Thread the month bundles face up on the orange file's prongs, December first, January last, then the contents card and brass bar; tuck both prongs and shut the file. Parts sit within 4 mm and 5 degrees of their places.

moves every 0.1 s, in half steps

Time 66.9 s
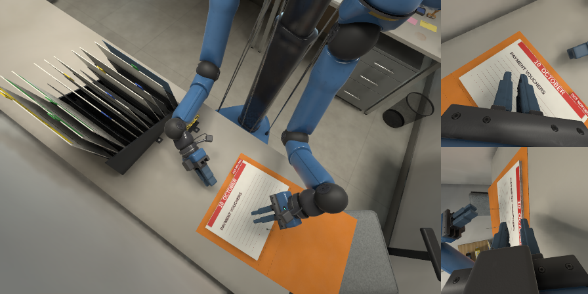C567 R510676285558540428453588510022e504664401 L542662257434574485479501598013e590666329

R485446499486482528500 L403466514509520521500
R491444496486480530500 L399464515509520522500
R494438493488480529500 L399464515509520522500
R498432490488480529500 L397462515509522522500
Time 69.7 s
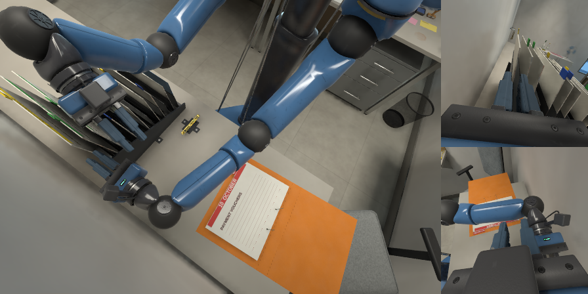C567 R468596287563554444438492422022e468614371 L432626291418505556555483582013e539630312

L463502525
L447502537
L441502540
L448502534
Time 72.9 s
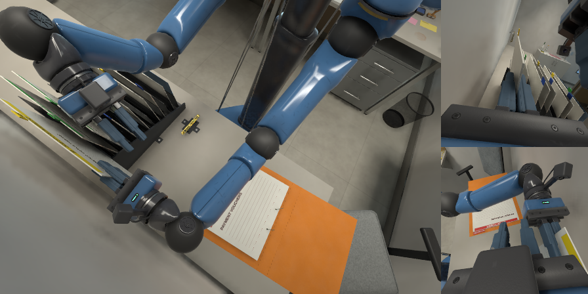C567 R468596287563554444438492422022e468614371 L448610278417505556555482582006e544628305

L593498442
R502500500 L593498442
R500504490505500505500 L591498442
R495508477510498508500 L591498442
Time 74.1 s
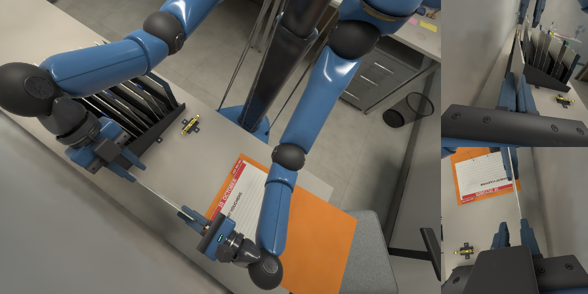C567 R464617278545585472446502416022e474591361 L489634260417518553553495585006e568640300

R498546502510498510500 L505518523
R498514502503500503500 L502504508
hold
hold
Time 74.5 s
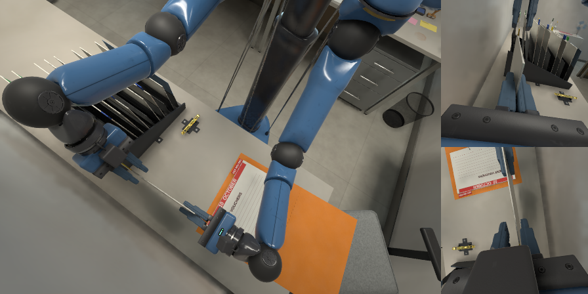C567 R464621278543587475446503416022e475591360 L490635262417518553553497584006e569643302

R509514496500500502500
R518532490503500503500
R526548486503500503500
R527554485
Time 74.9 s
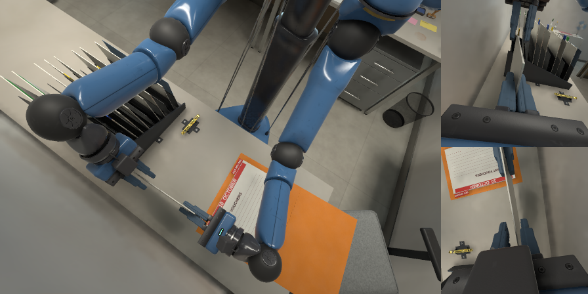C567 R468629275542588477446503416022e478594359 L490635262417518553553497584006e569643302

R522548489
R515530493
R508514498
hold
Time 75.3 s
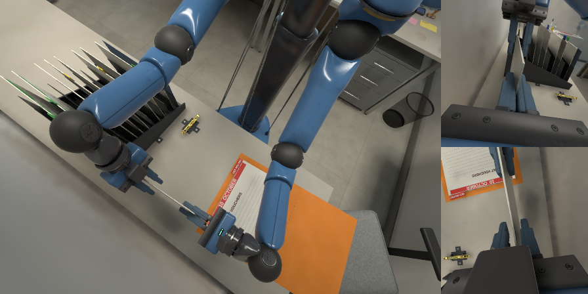C567 R471635274541588477446503416022e480598359 L490635262417518553553497584006e569643302

hold
R500498500500500500478
hold
hold
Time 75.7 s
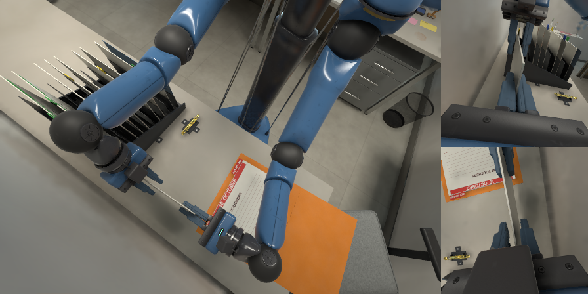C567 R471635274541588477446503416022e480598359 L490635262417518553553497584006e569643302

hold
hold
hold
L500498500500500500514
hold
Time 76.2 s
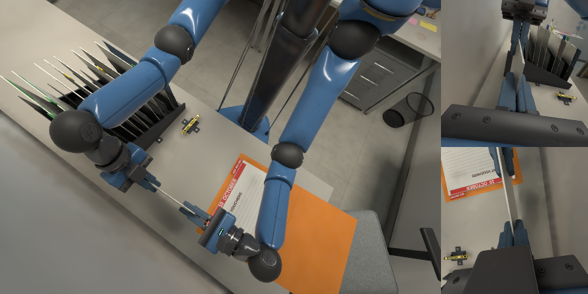C567 R471635274541588477446503416006e480598359 L490635262417518553554497584006e569643302

hold
hold
L502498500
R500496502 L519496492
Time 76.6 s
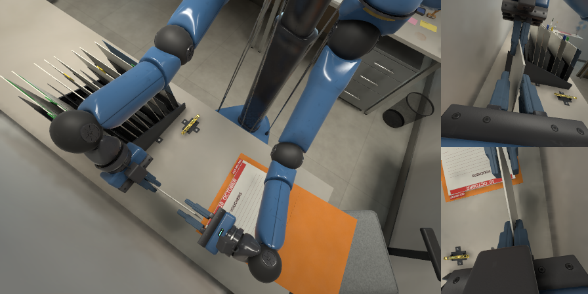C567 R471635274541588477446503416006e480598359 L490635262417518553554497584020e569643302

R500492502 L538492479
R500486500 L558488466
R500480500 L569486460
R511484504503508495500 L570490464497496497500
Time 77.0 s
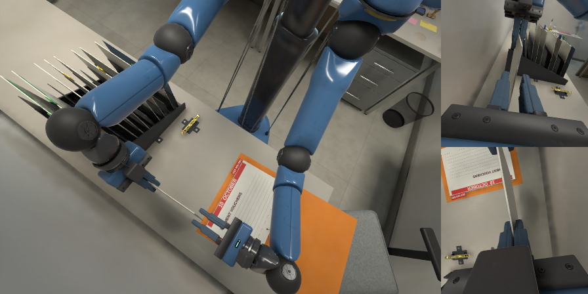C567 R471633274541588477446503416006e480596359 L501633255417518553553497584020e574640298

R523490509506516488500 L564498473496492493500
R533500511508520482500 L556508483498490490500
R540504511510524479500 L549514489497486488497
R548510512512526479500 L546520494497484486500
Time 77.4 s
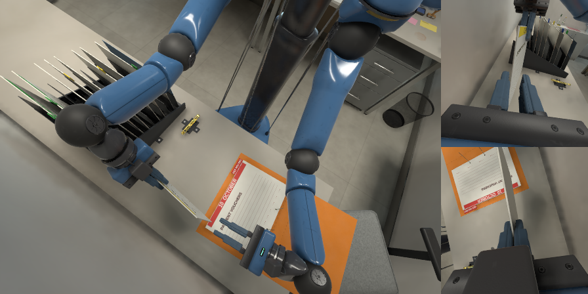C567 R477632276548584475435514425006e481606360 L514634250415525546546496589020e581642298

R554514510511528477500 L545522498494484485500
R556516510511528477500 L543526500494482485500
R556518512511526477500 L542528503496480484495
R556520512511526475500 L540530505496480482500
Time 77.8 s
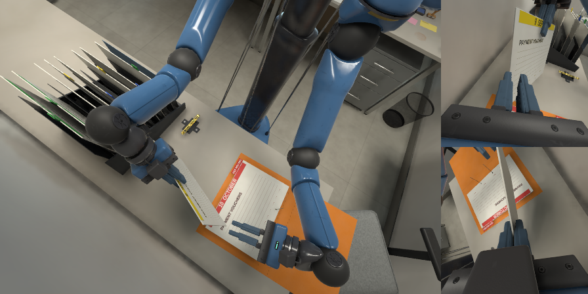C567 R489636278556577470425532442006e486620364 L523640249413537532532495594013e586649303

R554520510511526475500 L541530507494480483500
R551520509510526473500 L541532507494480483500
R551522507510526473500 L541532507494478483500
R545522508508524473500 L543532507494478483500
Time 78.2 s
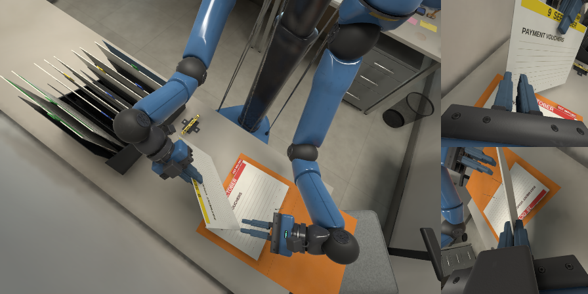C567 R501641279564568463423551461006e490633369 L532647250414549516516496599013e590656311

R541522509508524472500 L545534506494480483500
R537522508508524472500 L545534506494480483500
R534522506506524472500 L546532504496478482500
R532522505506524472500 L548532503496478482500
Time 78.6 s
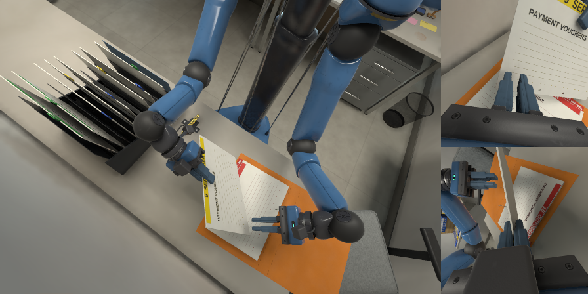C567 R509646280569556454430568478006e495644377 L542655251420560500499499600013e593661319

R532524505505524470500 L550532505494480483500
R530522503503524470500 L552530504494480483500
R525522502503524470500 L552528502496480482500
R525522500503524470500 L552528502496480482500
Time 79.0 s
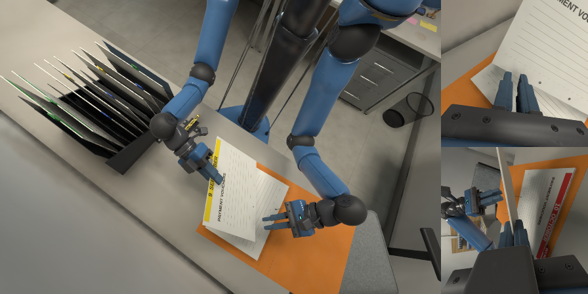C567 R516651281570541442445583492006e499654386 L554662252430570485484504599013e596665326

R525522500504524472500 L554528502496480481500
R524522497506522472500 L553524500496480481500
R521520495505522470500 L551522499496480482500
R519522494503522470500 L549522499496482482500
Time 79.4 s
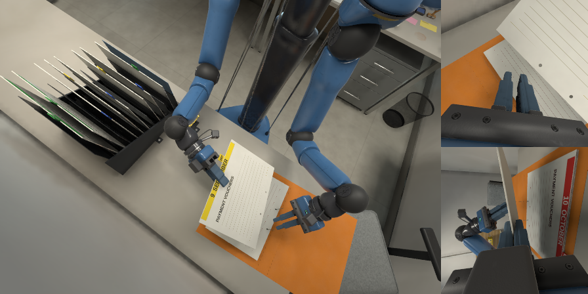C567 R521656280567528431464593504006e504660394 L566667251443578473470511595013e597668333

R519522492502522473500 L547520498496484482500
R520522489502518475500 L542518495496484484500
R522522487501514479500 L536516494497486486500
R522524487498508484500 L529514493497488488500
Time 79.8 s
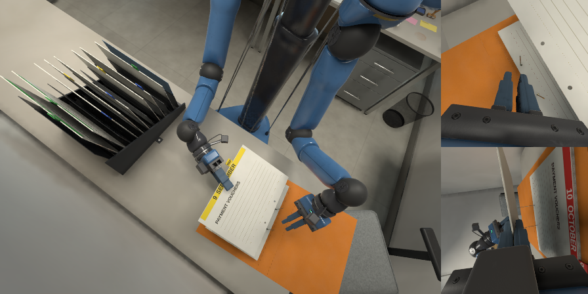C567 R525661277561517422483598509006e508664400 L575672250457583464461518590013e597669336

R522524489495502489500 L521510495500490492500
R513514493 L512504497
L504500499500500498500
hold
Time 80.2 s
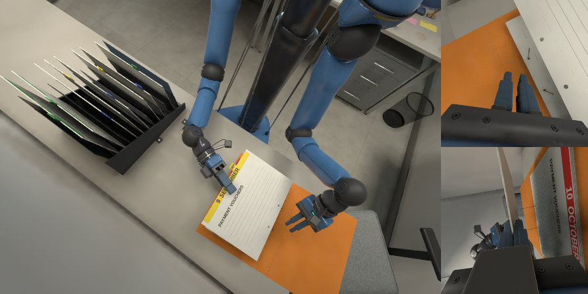C567 R528665275560513421488599507006e510664400 L578673249461584463457520588013e597669337

hold
hold
R513498493500498498500
R523498484499496496500
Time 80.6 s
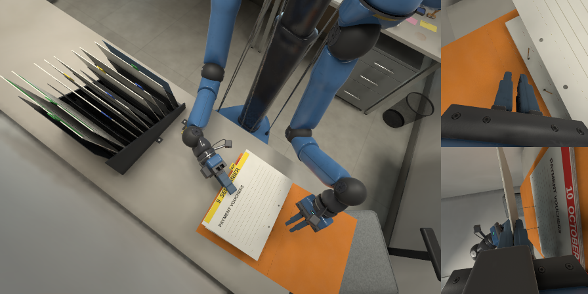C567 R529665275561513422488599507006e510664399 L578673249462584462458520588013e597669337

R524500486 L500500500
R514502491
R507506496
R502512502
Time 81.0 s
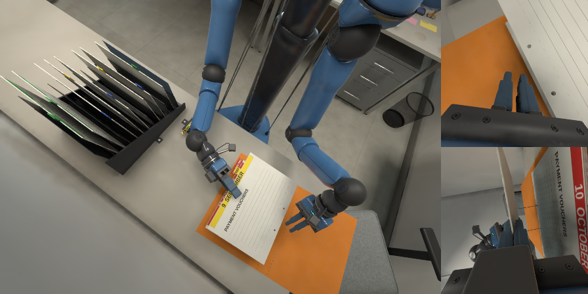C567 R533665272562512422489599506006e510663397 L578673249461584463458520588013e597669337

R500522502
R500532500500498500500
R500544500502498502500
R500550500503500503500
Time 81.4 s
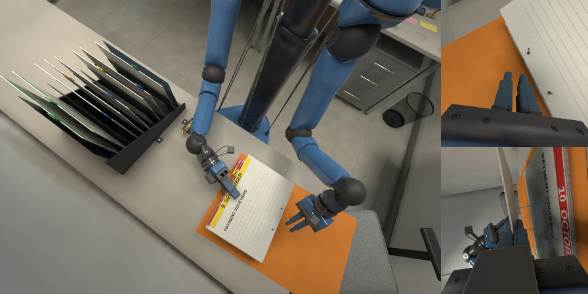C567 R533673273563513423488599507006e510662396 L578673249461584463458520588013e597669337

R500544500
R502532502500500502500
R502516502
hold
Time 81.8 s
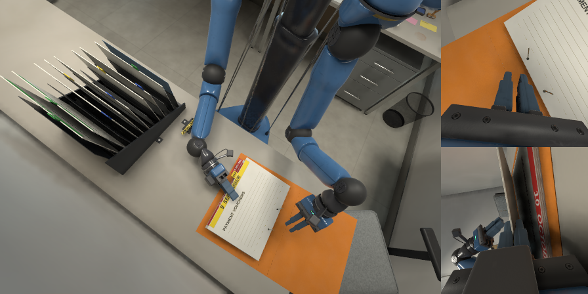C567 R533680273562515423486599508006e510662396 L578673249461584463458520588013e597669337

hold
R500500500500500500516
hold
hold
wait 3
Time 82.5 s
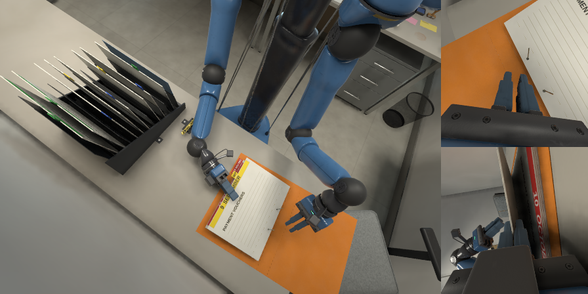C567 R533681272562515423486599508006e510662396 L578673249461584463458520588013e597669337

hold
hold
hold
hold
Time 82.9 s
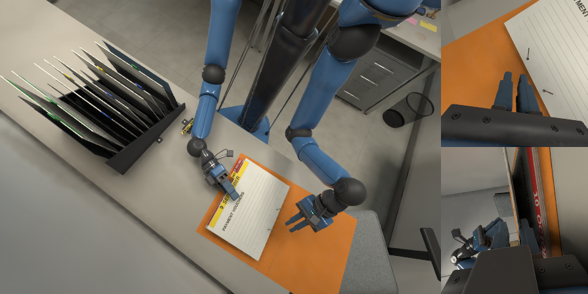C567 R533680272562515423486599508022e510662396 L578673249461584462458520588013e597669337

R500500502500500502500
R498504502507500515500
R497508503514500526500
R487506507516500527500
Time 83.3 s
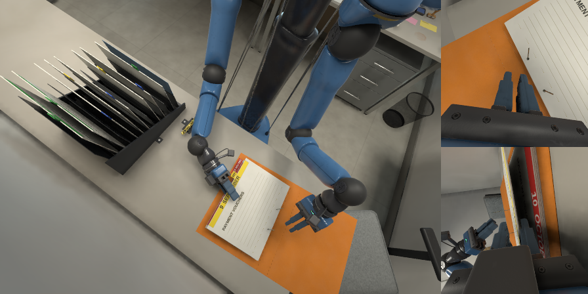C567 R532682273560528425474595515022e511662396 L578673249461584463458520588013e597669337

R473504515514500524500 L498498502
R444502531507500515500 L483496508501502504500
R420500545 L465492516502506508500
R421496541499496506500 L450486524505512511500
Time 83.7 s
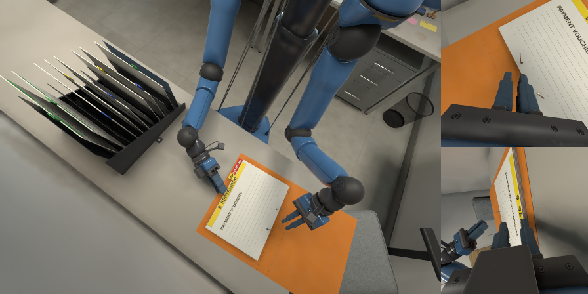C567 R519682280557537427465592520022e508664400 L573672252457583465460517590013e597670337

R439492530496490511500 L439482530506514515500
R459488518494484518500 L429480533506516517500
R471484509495480522500 L423480538508516519500
R479482499493478524500 L417476542509518521500
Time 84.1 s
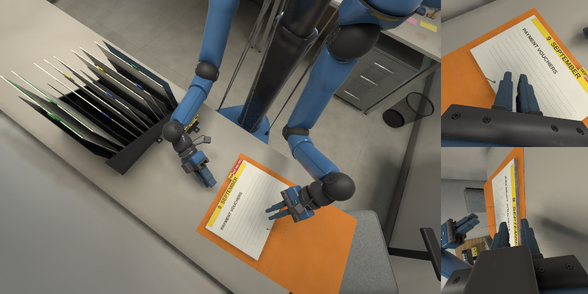C567 R510679284560543432450586511022e503663399 L557668260443578475469507595013e595670338

R484480493493476524500 L411474543507520523500
R489476488494474526500 L408472546507522523500
R492472481494474526500 L406470548509522522500
R492468475496474526500 L406470548509522522500
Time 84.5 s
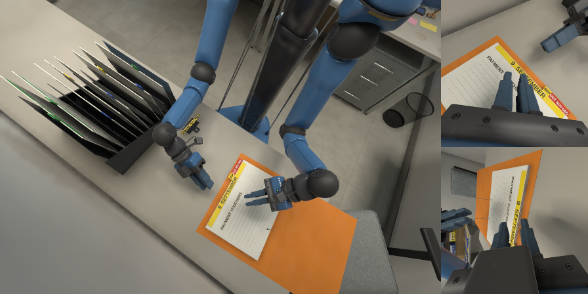C567 R508674281563552442434575496022e499657390 L537661271428569491485497599013e591670338

R492462473496472526500 L404470549510522524500
R487456470496472526500 L404468549510522524500
R480452468498472525500 L404466549510522524500
R472446469498470525500 L404466549510522524500
